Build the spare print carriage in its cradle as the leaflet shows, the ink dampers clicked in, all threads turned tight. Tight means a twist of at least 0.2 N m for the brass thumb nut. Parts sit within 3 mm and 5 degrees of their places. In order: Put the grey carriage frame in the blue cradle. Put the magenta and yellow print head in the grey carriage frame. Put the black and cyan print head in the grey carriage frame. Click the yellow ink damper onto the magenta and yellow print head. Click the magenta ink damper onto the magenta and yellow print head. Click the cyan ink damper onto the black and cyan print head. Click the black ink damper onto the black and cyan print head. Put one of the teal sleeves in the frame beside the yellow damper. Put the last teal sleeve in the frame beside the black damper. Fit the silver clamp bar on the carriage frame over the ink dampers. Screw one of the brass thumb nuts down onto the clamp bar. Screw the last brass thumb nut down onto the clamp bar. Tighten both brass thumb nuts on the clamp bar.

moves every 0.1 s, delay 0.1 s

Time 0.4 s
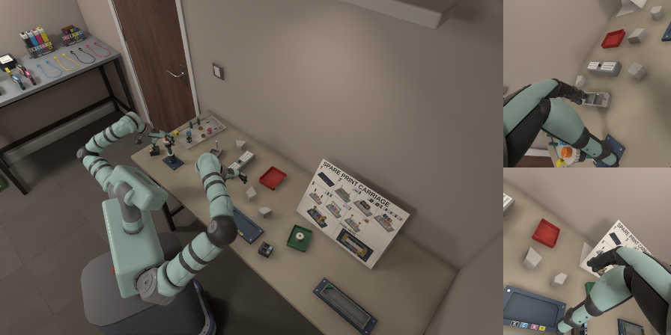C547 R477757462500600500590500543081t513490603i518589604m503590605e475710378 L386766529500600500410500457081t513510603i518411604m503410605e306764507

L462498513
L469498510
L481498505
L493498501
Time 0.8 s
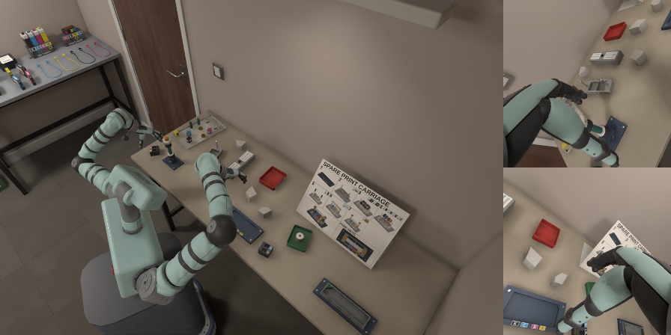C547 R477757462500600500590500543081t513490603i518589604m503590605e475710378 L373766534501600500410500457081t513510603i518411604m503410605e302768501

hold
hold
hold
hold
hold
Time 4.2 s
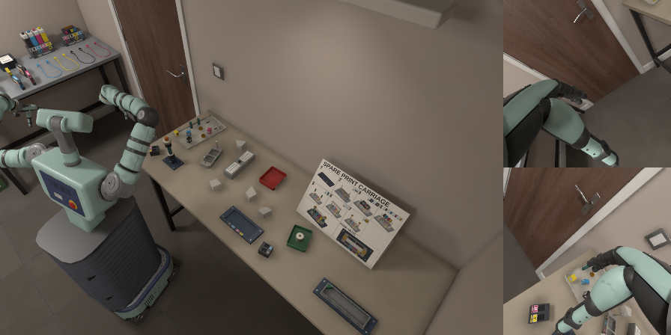C547 R342757581500600500547500588081t513490603i518589604m503590605e391710512 L216765578500600500452500412081t513510603i518411604m503410605e178768509

hold
hold
hold
hold
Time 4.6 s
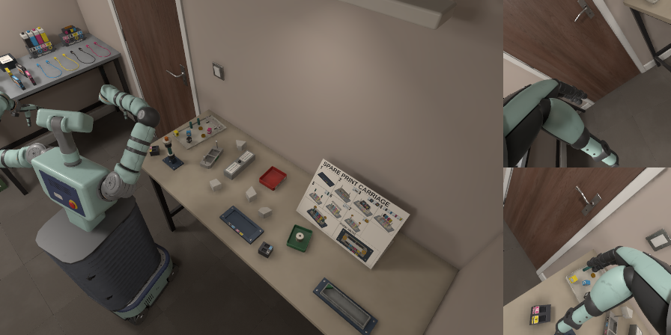C547 R343757581500600500547500588081t513490603i518589604m503590605e390710512 L217765578500600500452500412081t513510603i518411604m503410605e178768510

hold
hold
hold
R503499498500501500500
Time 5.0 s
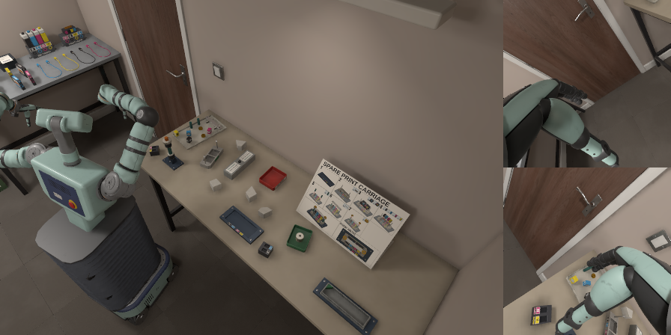C547 R342757581500600500547500588081t513490603i518589604m503590605e390710513 L216765578500600500452500412081t513510603i518411604m503410605e178768510

R506500496500508500500t500501500i500499500m500499500
R509501493500516500500
R513502491500524500500
R518503490500531500500
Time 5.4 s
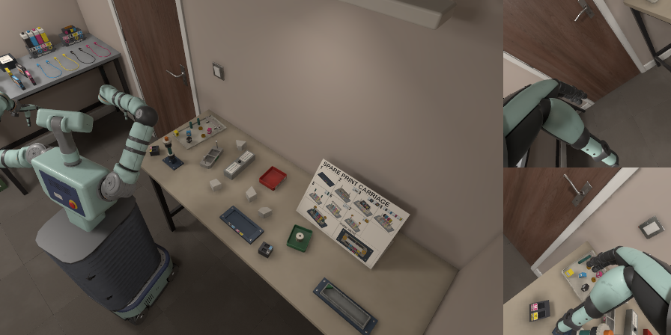C547 R346758579500600499566501575081t513491603i518588604m503589605e388708512 L216765578500600500452500412081t513510603i518411604m503410605e178768510

R520504489500534500500
R521504488500535500500
R522504488500535499500
R522504489500535499500
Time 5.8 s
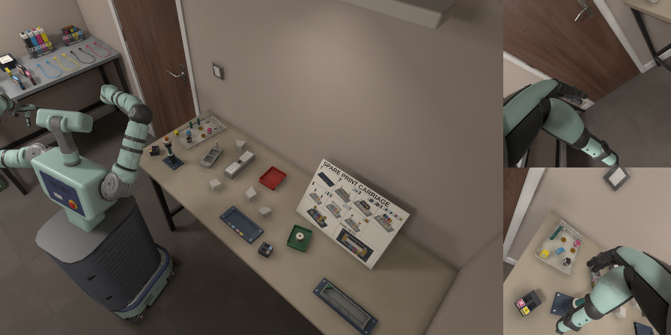C547 R356760574500600500595500531081t513491603i518588604m503589605e383706512 L216765578500600500452500412081t513510603i518411604m503410605e178768510

R521504489500535500500
R521504488500534500500
R521505488500534499500e499506506
R521505488499535499500
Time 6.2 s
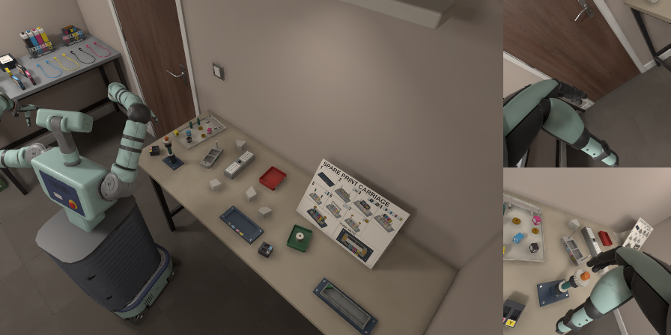C547 R365763570500600500597500477081t513491603i518588604m503589605e382707514 L216765578500600500452500412081t513510603i518411604m503410605e178768510

R521504489499535500500
R521504489500534500500
R521504489500534500500
R522504490500535500500e506505502
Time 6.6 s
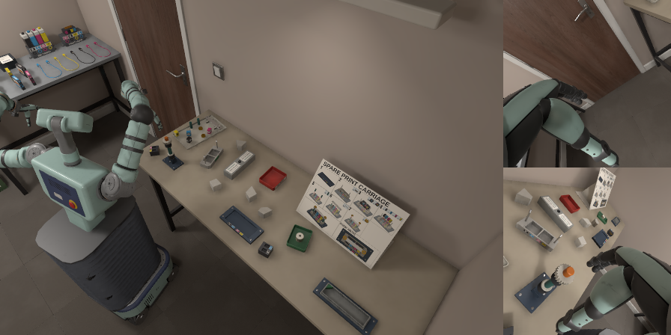C547 R374765566500600500572500430081t513491603i518588604m503589605e385710515 L216765578500600500452500412081t513510603i518411604m503410605e178768509

R522503491500535500500
R523503491500534499500e509506501
R523503492500534500500
R523502494500534500500
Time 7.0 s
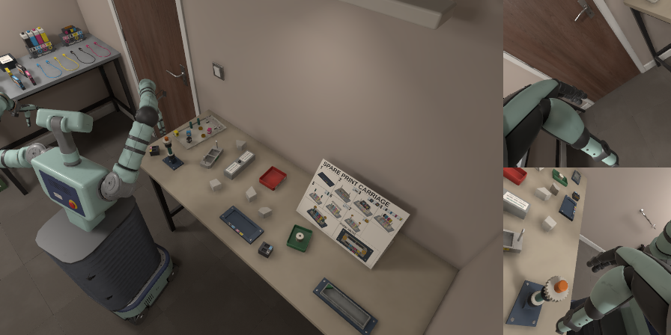C547 R384767563500600500526500403081t513491603i518588604m503589605e390713515 L216765578500600500452500412081t513510603i518411604m503410605e178768509

R524502494500534500500
R524501495500535500500
R524501496500535500500
R523501497500534500500
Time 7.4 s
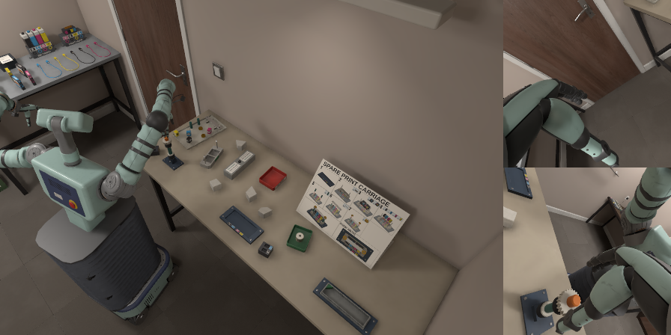C547 R394768561500600500472500404081t513491603i518588604m503589605e400719513 L216765578500600500452500412081t513510603i518411604m503410605e178768509

R523501498500534500500
R524500499500534500500
R524499500500535500500
R524499500500535500500
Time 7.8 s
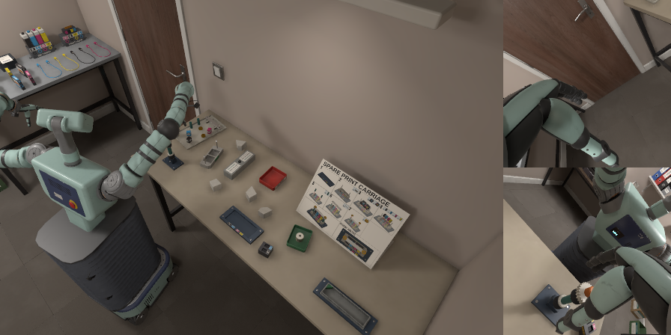C547 R405769561500600500427500432081t513491603i518588604m503589605e411726508 L216765578500600500452500412081t513510603i518411604m503410605e178768509

R524499501500535500500
R523499501500535500500
R523499501500535500500
R523500501500535500500
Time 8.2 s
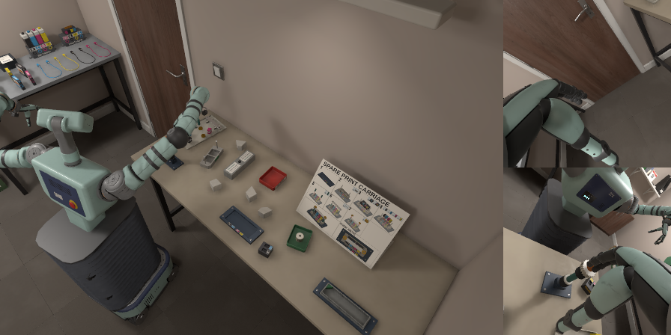C547 R415769563500600500402500479081t513491603i518588604m503589605e420732501 L216765578500600500452500412081t513510603i518411604m503410605e178768509

R523501501500535500500
R524502501500534500500
R526506502500531500500
R528512502500526500500
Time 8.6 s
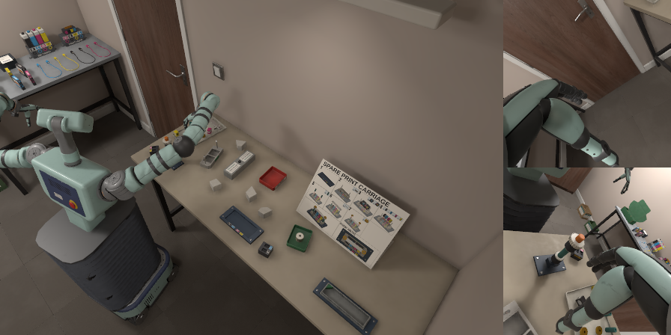C547 R426771564500600500405500530081t513491603i518588604m503589605e426735492 L216765578500600500452500412081t513510603i518411604m503410605e178768509

R530526503500515500500
R530540503
R522551502
R512555501501500499500
